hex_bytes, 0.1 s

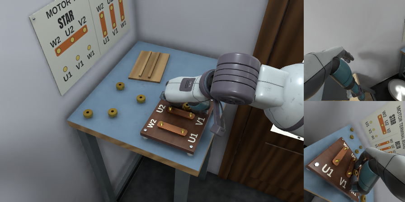R 78 538 502, 19 89 41, -89 -1 45, 16, tips 24 32 133, 26 83 135, 9 54 90. L -297 241 91, 0 100 0, 90 0 -43, 119, tips 21 13 152, 30 -130 154, 6 -130 154. Base. Camera 570, -3 71 70, 100 4 0

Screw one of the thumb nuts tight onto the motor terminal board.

7FC7F9810800800800E257FF80E8028057E58018007FF815800800800800800800000800800800800800800800800800800800800
